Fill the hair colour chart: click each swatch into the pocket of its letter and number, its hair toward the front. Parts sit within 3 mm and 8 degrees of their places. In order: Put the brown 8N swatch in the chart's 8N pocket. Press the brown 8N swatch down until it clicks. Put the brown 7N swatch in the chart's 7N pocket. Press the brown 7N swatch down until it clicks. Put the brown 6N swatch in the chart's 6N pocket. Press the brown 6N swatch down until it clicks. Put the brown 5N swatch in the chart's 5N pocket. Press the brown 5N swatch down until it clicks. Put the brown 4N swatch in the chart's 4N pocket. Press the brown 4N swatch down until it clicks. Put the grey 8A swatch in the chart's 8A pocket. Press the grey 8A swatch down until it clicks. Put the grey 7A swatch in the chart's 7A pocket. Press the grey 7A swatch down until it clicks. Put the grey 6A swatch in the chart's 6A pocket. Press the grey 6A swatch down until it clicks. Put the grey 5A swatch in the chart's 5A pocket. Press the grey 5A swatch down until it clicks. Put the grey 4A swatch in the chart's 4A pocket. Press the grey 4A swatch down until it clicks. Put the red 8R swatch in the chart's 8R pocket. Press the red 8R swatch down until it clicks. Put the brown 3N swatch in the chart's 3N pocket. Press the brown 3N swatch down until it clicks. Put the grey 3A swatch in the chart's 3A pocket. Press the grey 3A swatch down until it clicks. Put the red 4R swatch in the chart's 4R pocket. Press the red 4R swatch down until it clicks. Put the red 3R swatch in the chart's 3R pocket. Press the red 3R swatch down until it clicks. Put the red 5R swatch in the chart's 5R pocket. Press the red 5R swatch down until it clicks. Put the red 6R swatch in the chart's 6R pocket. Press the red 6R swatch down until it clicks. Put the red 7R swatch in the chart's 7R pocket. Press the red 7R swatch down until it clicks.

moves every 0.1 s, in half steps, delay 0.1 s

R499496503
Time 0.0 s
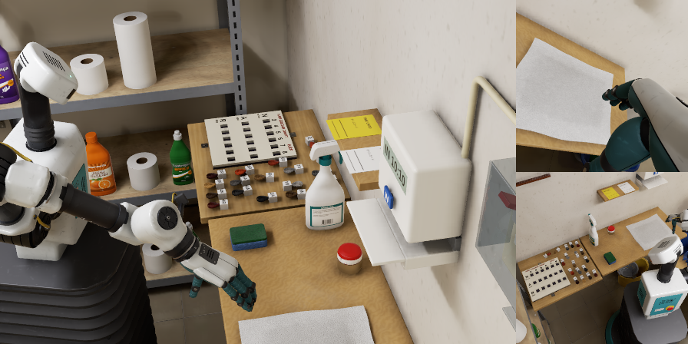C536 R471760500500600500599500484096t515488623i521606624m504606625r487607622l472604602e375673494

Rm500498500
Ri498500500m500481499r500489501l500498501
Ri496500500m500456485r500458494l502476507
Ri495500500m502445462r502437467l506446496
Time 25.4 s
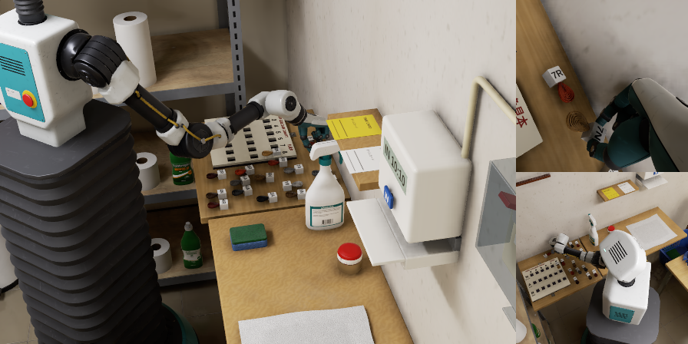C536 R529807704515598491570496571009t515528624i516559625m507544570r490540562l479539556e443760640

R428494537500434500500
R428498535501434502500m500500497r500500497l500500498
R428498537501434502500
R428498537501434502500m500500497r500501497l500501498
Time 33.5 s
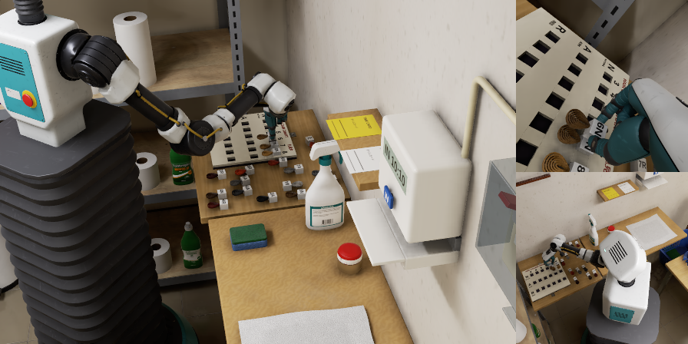C536 R500807725499600504487496599006t515533624i515564625m507544565r490541558l479540552e446755651

R498518518
R496512501
Rm500501499r500502499l500501500
hold
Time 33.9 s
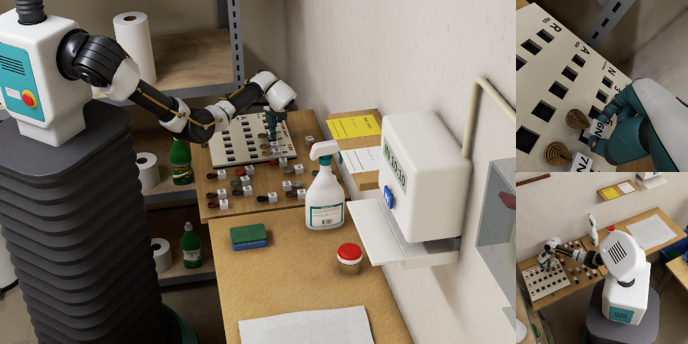C536 R500811730499600504486496599007t515533624i515564625m507544563r490542556l478541551e445754654

hold
hold
R500500496501498504500
R504502494503496508500
R504502494
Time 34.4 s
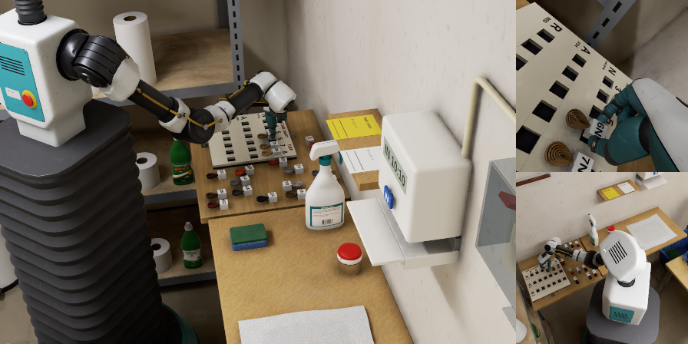C536 R500812729498600505485495599007t515533624i515564625m507545562r490543556l478542551e447752654

R499504496
R496508500
R496510500
R496508500
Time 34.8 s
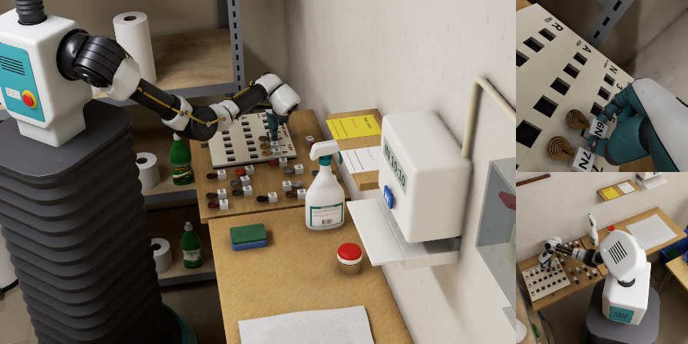C536 R500813729496600505484494599007t516533624i515564625m507545562r490543556l478542551e447752655

hold
hold
R498494501
R497482499
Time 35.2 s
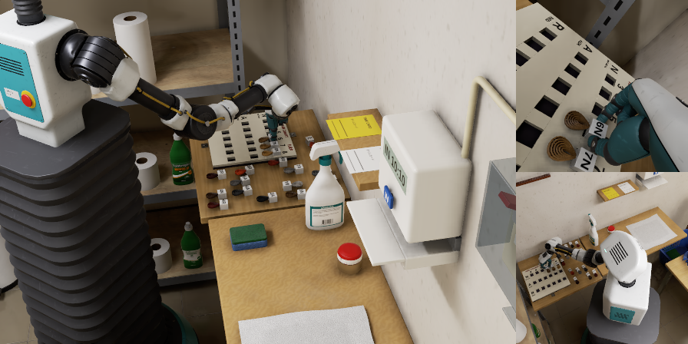C536 R500813729496600506485494599007t516533624i515564625m507545562r490543556l478542551e447752655

R497482499
hold
hold
hold
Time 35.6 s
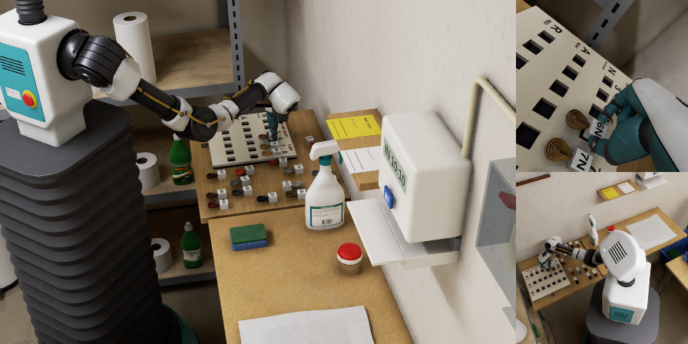C536 R500811729496600505485494599007t515532624i515564625m507545562r490543556l478542551e447752654

hold
hold
R498502501500504500500
R498508501501506502500
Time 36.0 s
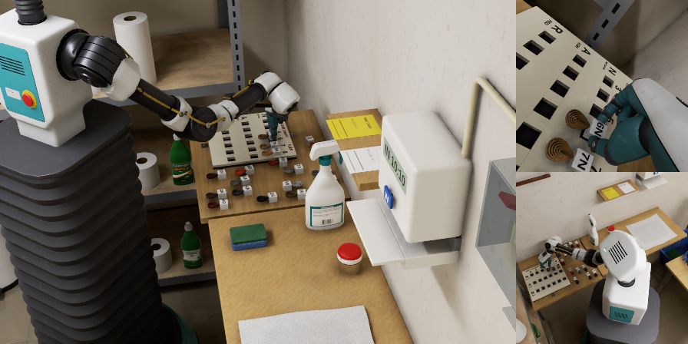C536 R500811729496600505485494599007t515532624i515564625m507545562r490543556l478542551e447752654

R496512500
R496510500
R496508500
hold
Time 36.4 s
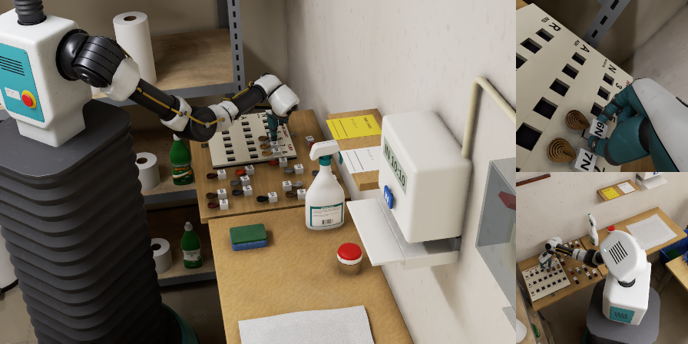C536 R500813729495600506487494599007t515532624i515564625m507545562r490543556l478542551e447752655

hold
R497494499
R497482499
R498482501
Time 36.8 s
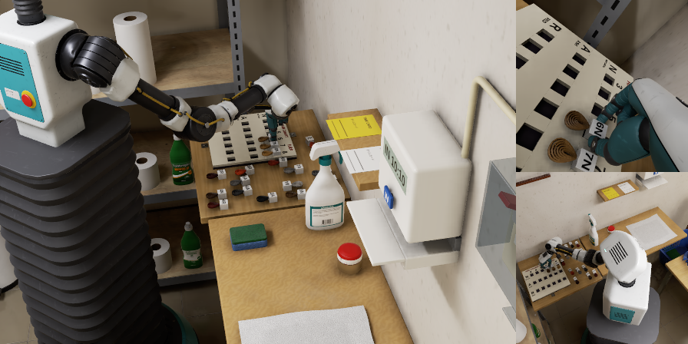C536 R500812729495600506487494599007t515532624i515564625m507545562r490543556l478542551e447753654

hold
hold
hold
hold
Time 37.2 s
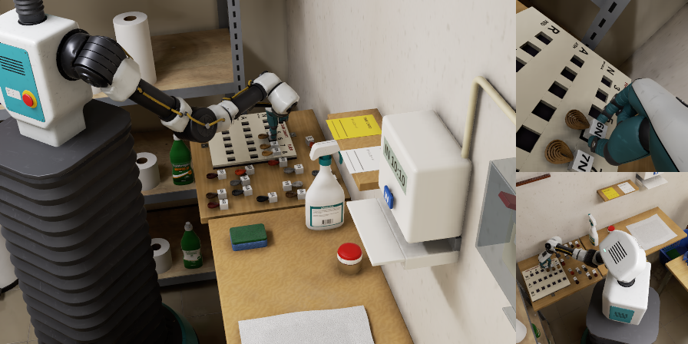C536 R500811729495600506487494599007t515532624i515564625m507545562r490543556l478542551e447753654

R497496499
hold
R499502498499500503500
R500508500498498505500
R500512500498498505500
R498510501
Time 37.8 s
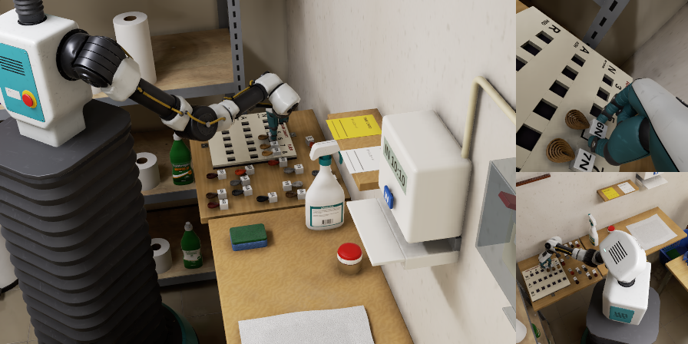C536 R500813729493600505487494599007t515532624i515564625m507545562r490543556l478542551e448750656

R497508499
hold
R498500501
hold
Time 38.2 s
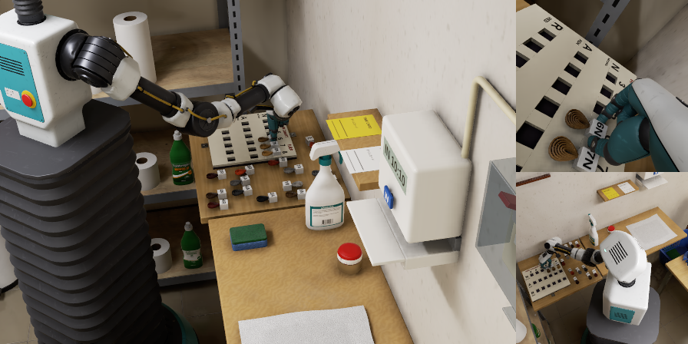C536 R500814729492600504486495599007t516532625i515564625m507545562r490543556l478542551e448750657

hold
Rt501507498i501493498
R498494501t501500500i500499500
Rt500498500i500502500
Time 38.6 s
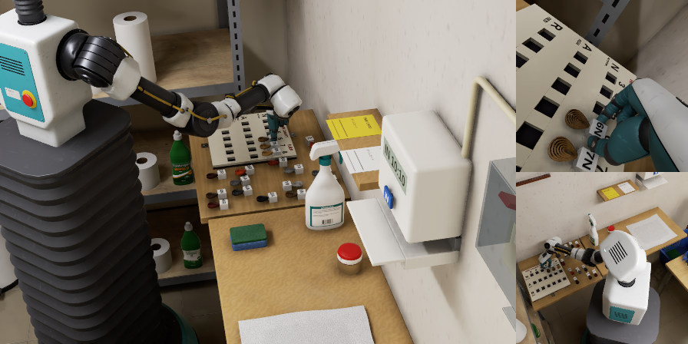C536 R500814729492600504486495599008t516532625i515564625m507545562r490543556l478542551e448750657

Rt500496500i500504500
Rt499493500i500506500m500499503r500499502l500499501
R496492500m500499506r500496504l500499503
R495474498t499494500i500501500r500499505l500499503
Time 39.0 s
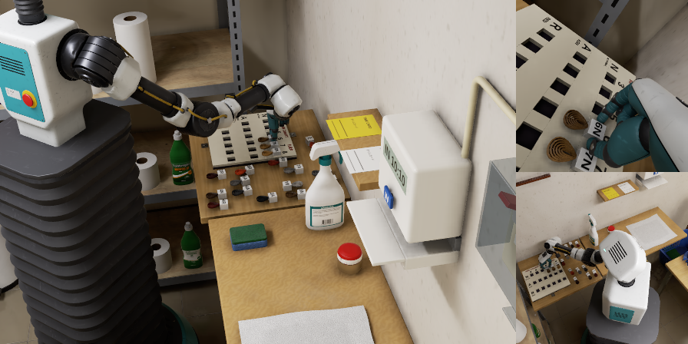C536 R500814729492600504487495599014t516528624i515569625m507545564r490543557l478541552e448750657

R496458500499500498500t499495500m499500506r500499503l501499505
R494466517500500494500m499500506r500501504l500500503
R488486536501498491500t499500500m500500502l500500503
R487504535501498491500t500501500m500500502r500501503
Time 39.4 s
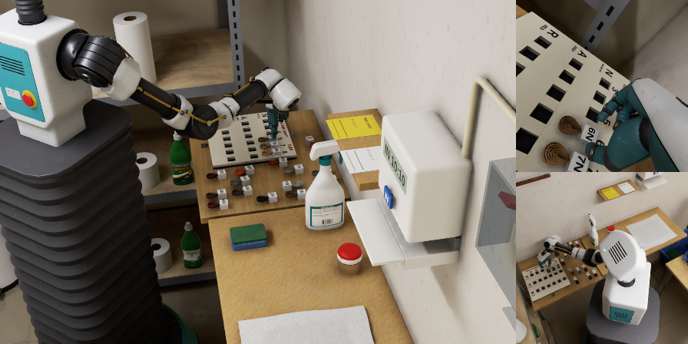C536 R500808731495600504486495599019t515522624i516570625m506544572r490541562l478540556e447751657

R493514515499500492500m500500502r500500502l500500502
R495528498m500500502
R496536489t500501500m500500502r500499501l501500501
R494536489r500499501l501499501
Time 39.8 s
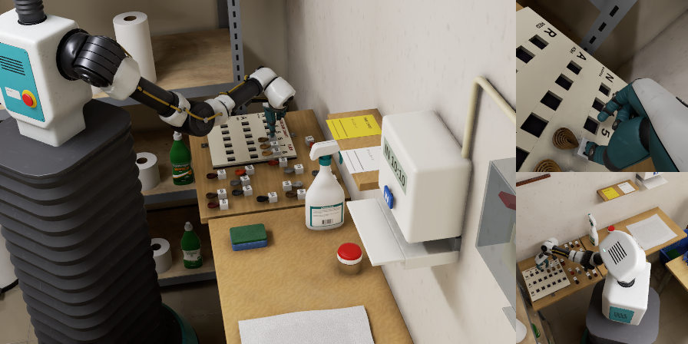C536 R499811735499600504486496599018t516524624i516570625m506544573r490541565l478540559e445751660

hold
R494532496t498498501r500499501
hold
Rt498497501
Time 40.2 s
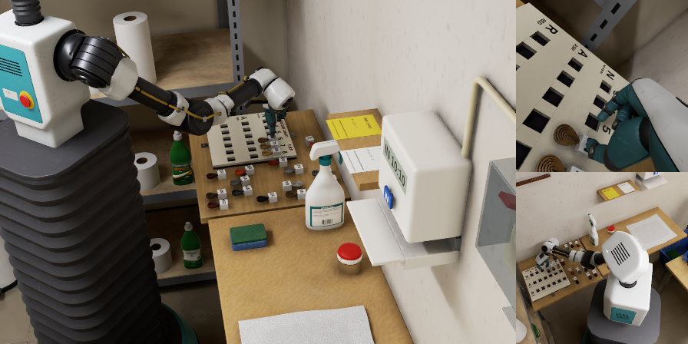C536 R499811734500600504486496599015t516527623i516570625m506544574r490540566l479539559e446750660

R493520498t497492502i499503500
R492496503t497491502
R496482500502500499500t497490502
R501478485503500497500t498491501i500501500
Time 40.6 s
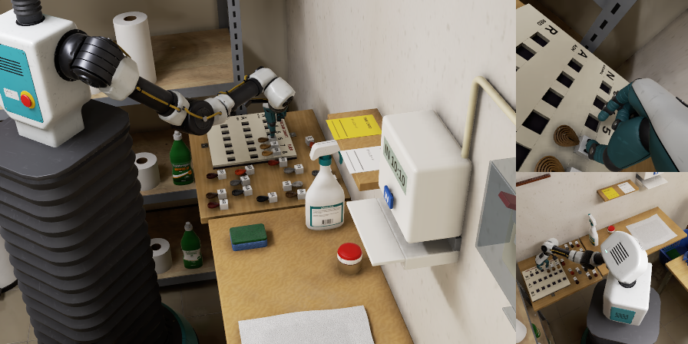C536 R499811734499600503486497599022t514522625i515572625m506544574r490540566l479539559e445751659

R506480459504500492500t500500499
R510488428504502488500t501503499
R516494405505504483500
R522496392504504482500t501502500
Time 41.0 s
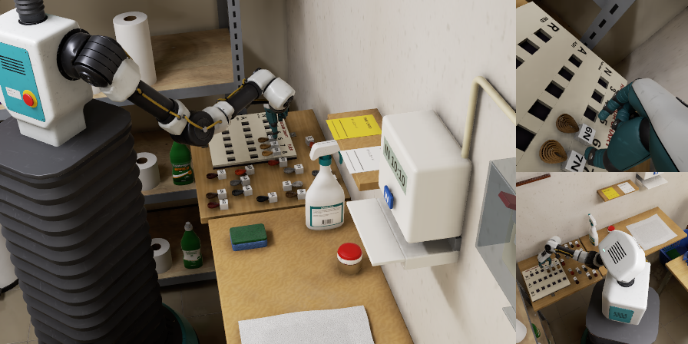C536 R501808725506600505487496599024t514519624i515573625m506544574r490540566l479539559e444758644

R523498387501504480500
R523498387501504480500
R523498389501504480500
R523498387501504480500
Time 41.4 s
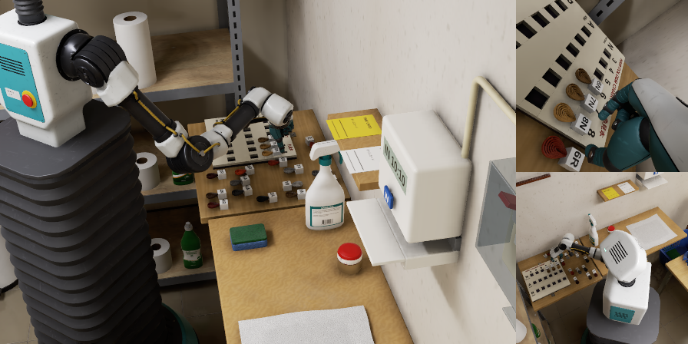C536 R507808702520598506489496599022t515521624i515573625m506544574r490540566l479539559e446758617

R523498387501504480500
R523498387501504480500
R522498392501504480500
R522500396501504480500
